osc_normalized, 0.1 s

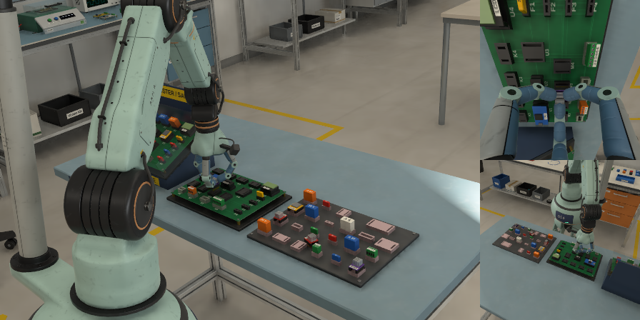R 415 245 45, 0 -1 -100, -87 50 0, 12, tips 0 -14 132, 12 7 132, -12 7 131. Base. Camera -464 -789 740, 62 66 -43, 69 -71 -9

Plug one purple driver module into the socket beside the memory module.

[0.000, 0.000, -0.004, 0.000, 0.000, 0.000, 1.00, 0.000, 0.010, -0.002, -0.013, -0.007, -0.010, 0.011, -0.012, -0.009, 0.000, 0.000, 0.000]
